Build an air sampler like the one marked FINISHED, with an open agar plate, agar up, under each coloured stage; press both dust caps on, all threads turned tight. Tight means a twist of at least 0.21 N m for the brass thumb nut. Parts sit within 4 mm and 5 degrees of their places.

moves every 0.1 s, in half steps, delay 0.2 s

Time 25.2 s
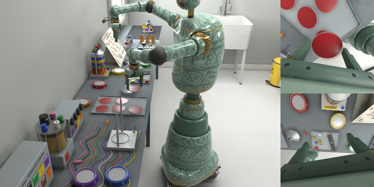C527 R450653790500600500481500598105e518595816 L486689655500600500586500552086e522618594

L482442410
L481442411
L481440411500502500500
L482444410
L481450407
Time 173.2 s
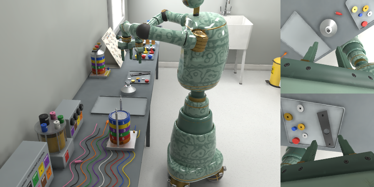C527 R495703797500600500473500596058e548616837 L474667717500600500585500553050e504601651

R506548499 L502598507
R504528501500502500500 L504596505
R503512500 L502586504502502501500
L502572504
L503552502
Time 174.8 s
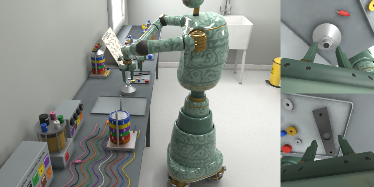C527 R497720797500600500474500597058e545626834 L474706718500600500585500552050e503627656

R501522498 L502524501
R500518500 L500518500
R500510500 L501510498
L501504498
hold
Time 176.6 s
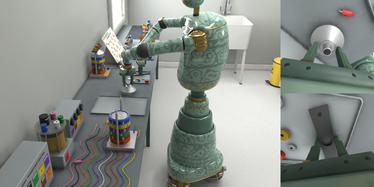C527 R498729797500600500474500597039e544631832 L474714718500600500585500552050e504632658

R500482500500498500500 L501478498
R500460497 L500458500
R496436492500496500500e503462510 L500436500
R491418486500490500500e498452506 L502438497
R483408475500484500500 L504460491
R476406465501478498500 L504488491
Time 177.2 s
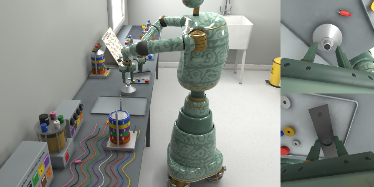C527 R497721796499600500472500596039e545626834 L474705718500600500585500552050e503626656

R469408455501474498500 L504512495
R464412451500474500500 L501520498
R465414452500476500500
R467412451500476500500
R465412450500474500500
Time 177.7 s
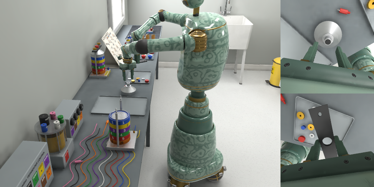C527 R490697787499600500454499589039e541614831 L475703716500600500585500552050e503624654

R465412450500474500500
R465412450498476499500
R467418454500476500500
R471424459500478500500
R478440466499484502500
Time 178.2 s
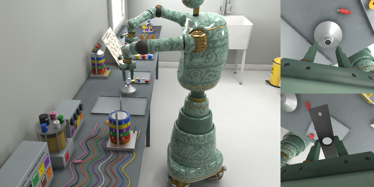C527 R481674774500600500435500576039e533604822 L475703717500600500585500552050e503625654

R484460478499490502500
R493478490500494500500
R498490496
hold
hold
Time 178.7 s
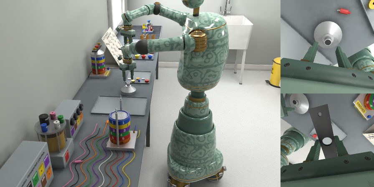C527 R475660766500600500425500566039e529598814 L475703717500600500585500552050e503625654

hold
hold
hold
R502500501
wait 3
L500510503
L500520507
L500526507
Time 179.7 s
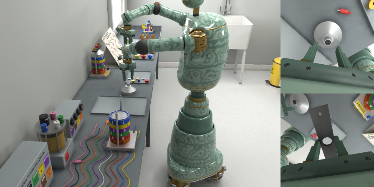C527 R475660766500600500425500566039e529598814 L475703717500600500585500552050e503625654

L501526506
L500528503
L500526500
L500524500
L500518500
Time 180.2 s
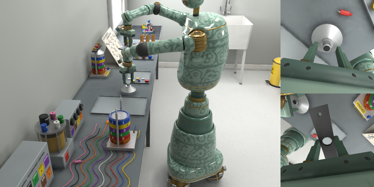C527 R475660766500600500425500566039e529598814 L474711718500600500585500552050e503629657

L503510500
hold
hold
L500498500500500500460
L500498500500500500460
L500500500500500500460
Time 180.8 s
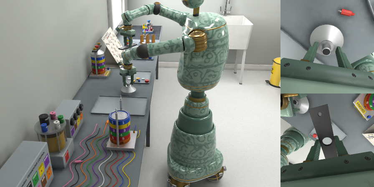C527 R475660766500600500425500566039e529598814 L474714718500600500585500552050e504632657

hold
hold
L503498500500500500477
hold
hold
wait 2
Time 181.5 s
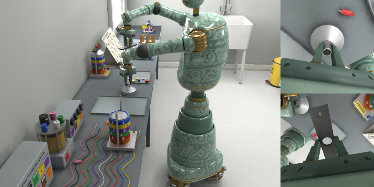C527 R475660766500600500425500566039e529598814 L474714718500600500585500552023e504632657

hold
L500486500
L500468500
L501442496
L502420487e492442477
L500406470
L499404454
L498412442
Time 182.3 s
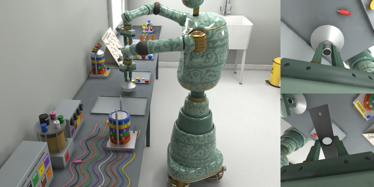C527 R475660766500600500425500566039e529598814 L474703717500600500585500552023e503625654

L500422433
L499438420
L499450407
L499458400
L498458397
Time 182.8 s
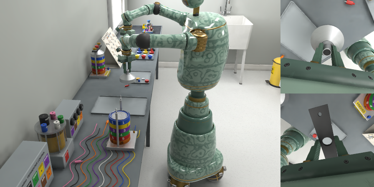C527 R475660766500600500425500566039e529598814 L474682701500600500586500552023e504610637

L498458394
L498458397500500497500
L498458397
L497456396
L498458397
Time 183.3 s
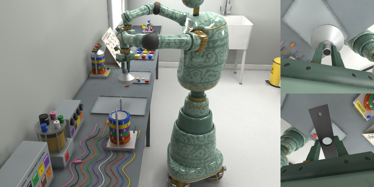C527 R475660766500600500425500566039e529598814 L473671674500600500586500552023e513605614

L497458399500502500500
L497458399
L498458397
L497456396
L497458396
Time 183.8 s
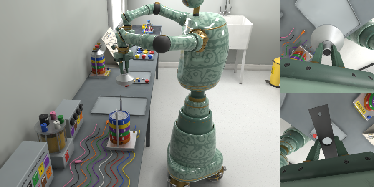C527 R475660766500600500425500566039e529598814 L472661646500600500586500551023e526604598

L497460396
L497462396
L495468395500500500500
L498474392
L497482389
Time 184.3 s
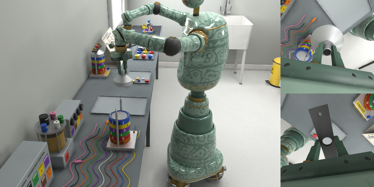C527 R475660766500600500425500566039e529598814 L472650619500600500586500551023e537604588

L497488389
L497492389498502499500e508502496
L497496389e500500500
L497496396e496498505
L497496409
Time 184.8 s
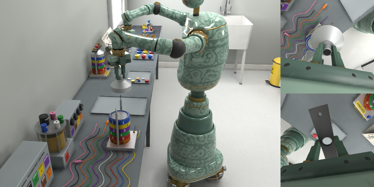C527 R475660766500600500425500566039e529598814 L471646590500600501586500550023e542605585

L498496434
L500498460
L501498478
L500498493500500500500
hold
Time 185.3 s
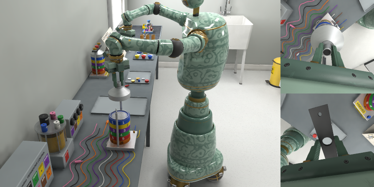C527 R475660766500600500425500566039e529598814 L470646569500600500587500550023e539605587

hold
L502496501
hold
L499502504
L496510509
L493526510
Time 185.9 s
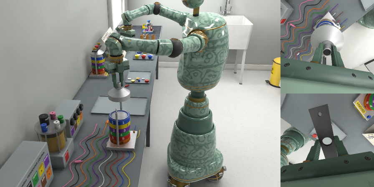C527 R475660766500600500425500566039e529598814 L470646568500600500587500550023e539605587

L495542506500498500500
L499558504
L502570501
L503568500
L504548498
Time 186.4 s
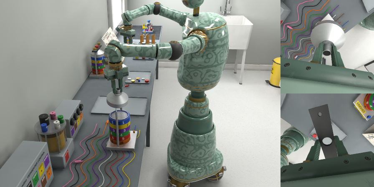C527 R475660766500600500425500566039e529598814 L468658570500600500586500551023e538609587

L499538502
hold
hold
hold
hold
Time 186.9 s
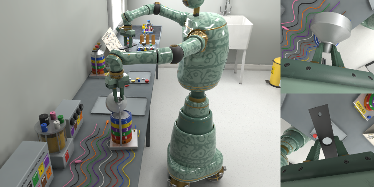C527 R475660766500600500425500566039e529598814 L469666569501600500587499550023e540613586

L499494504
L502486504
L502476504
L504468501
L506462499
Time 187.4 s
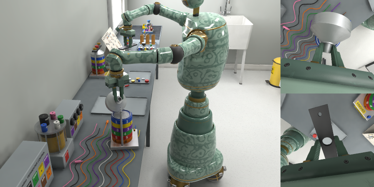C527 R475660766500600500425500566039e529598814 L469665570500600500586500551022e540612585

L503456500
L500452500
L499444502
L500432500
L500424500e489462515
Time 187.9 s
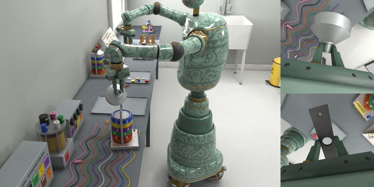C527 R475660766500600500425500566039e529598814 L470654569500600500586500551022e540609586

L503436500e492468511
L502456501
L500480500
hold
hold
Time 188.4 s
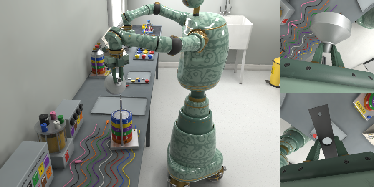C527 R475660766500600500425500566039e529598814 L470640570500600500586500551022e538603588

hold
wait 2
L501498513496506502500
L502500528490512503500
L501500553482520501500
L499502576474528501500
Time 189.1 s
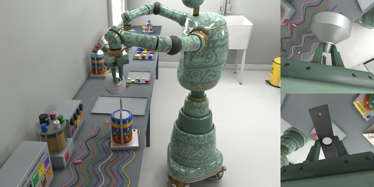C527 R475660766500600500425500566039e529598814 L470640570500600499587501549022e538602588

L496504594467536501500
L495504601464540501500
L494508602463542503500
L494514600466540502500
L495524598466538502500
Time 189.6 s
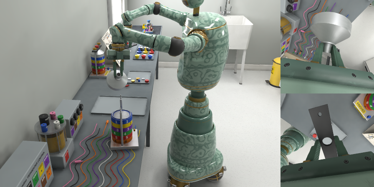C527 R475660766500600500425500566039e529598814 L469641591494596473597512522022e540603587

L493534597467536501500e457490535
L494548592472532502500
L493558587476528502500
L496568579479526502500
L496574574479524502500
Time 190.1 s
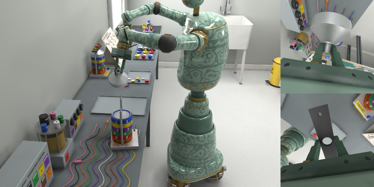C527 R475660766500600500425500566039e529598814 L466649617479583448598515485022e530601595

L495576571479522502500
L495578571480522500500
L495578571480522500500
L495576571482522501500
L495574571482522501500
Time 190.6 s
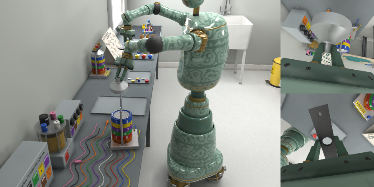C527 R475660766500600500425500566039e529598814 L465670637466571438592510461022e515608610

L494572565482522501500
L495564551483518503500
L498560536489514502500
L499568522494508501500
L501576513
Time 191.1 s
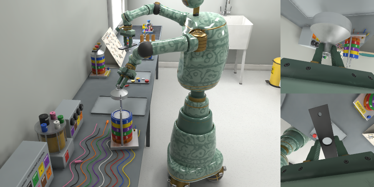C527 R475660766500600500425500566039e529598814 L463690654453559434583503444022e506622630

L501562506
L500538500
L500516497
hold
hold
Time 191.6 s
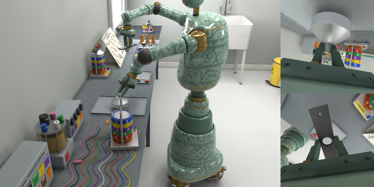C527 R475660766500600500425500566039e529598814 L463707658451557434581502441022e506634637

hold
L503502500
L503508500
L502512501
L500514500
L501514498
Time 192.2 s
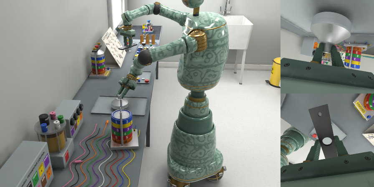C527 R475660766500600500425500566039e529598814 L463708658451558434581502441022e506635637

L501510498
L502504501
L502500501
hold
hold
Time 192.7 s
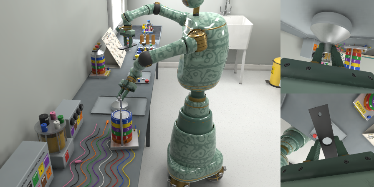C527 R475660766500600500425500566039e529598814 L463712658451558434581502441022e507637638

L501498498500500500527
hold
hold
L502500501
L502498501501498498500
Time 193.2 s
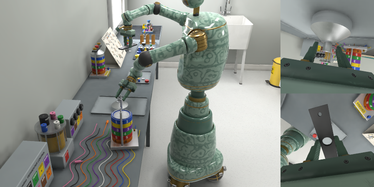C527 R475660766500600500425500566039e529598814 L463712658451558435581502441049e507637638

L501496498504498495500
L501490498510496493500
L502484497517492487500
L502480497522490484500
L501480496526486485500
L502484497531482485500
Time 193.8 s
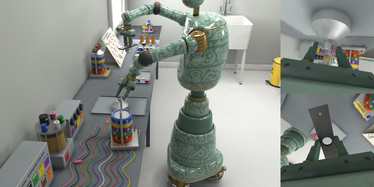C527 R475660766500600500425500566039e529598814 L463710658457565437583501444049e507635635

L503488500534476488500
L504490501534470490500
L504492501534470490500
L502492501536470492500
L500492500536470492500
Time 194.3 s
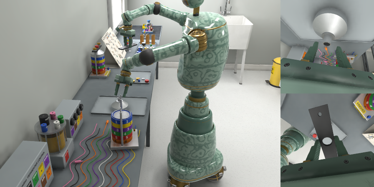C527 R475660766500600500425500566039e529598814 L463706657476585453592505461049e508630625

L500492500536470492500
L502490501537470490500
L502490501534470490500
L500490503532474491500
L500492503525480493500
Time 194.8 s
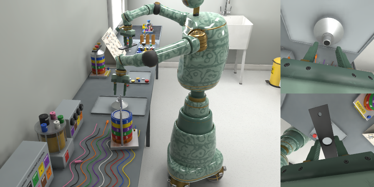C527 R475660766500600500425500566039e529598814 L463704658493598480599505490049e512629616

L500494503517486497500
L500496500508492499500
hold
hold
L502500501500500500500
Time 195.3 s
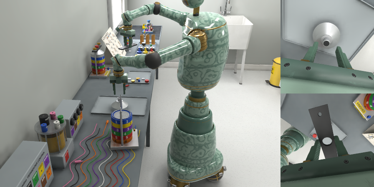C527 R475660766500600500425500566039e529598814 L462702658499600499600501507049e515630611

hold
hold
L498510499
L497520498
L498528499
L500530500
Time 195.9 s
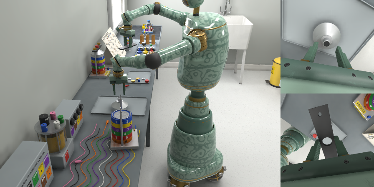C527 R475660766500600500425500566039e529598814 L462703658500600500600500507049e515630611

L500528500
L500526500
L501524498
L503518500
L502510501
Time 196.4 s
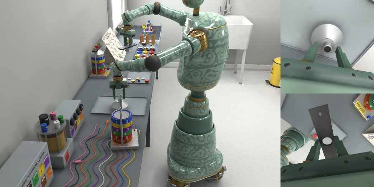C527 R475660766500600500425500566039e529598814 L462711658500600500600500507049e515634613

hold
hold
L501498498500500500460
L501498498500500500460
L500498500500500500460
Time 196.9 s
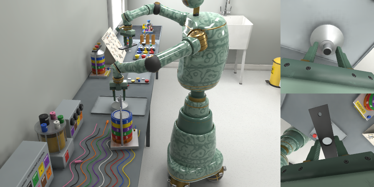C527 R475660766500600500425500566039e529598814 L462713658500600500600500507049e515636614

L500498500500500500490
L500498500500500500490
L502500501500500500490
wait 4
L500486500
L501468498
L500438493500498500500
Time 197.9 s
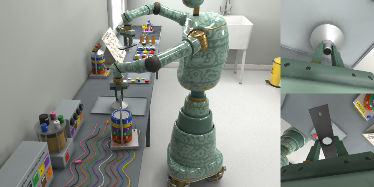C527 R475660766500600500425500566039e529598814 L462713658500600500600500507023e515636614

L503414485500494500500e503450475
L504402468500490500500e514442463
L507402450500484500500
L506404438500482500500
L509410430500484500500
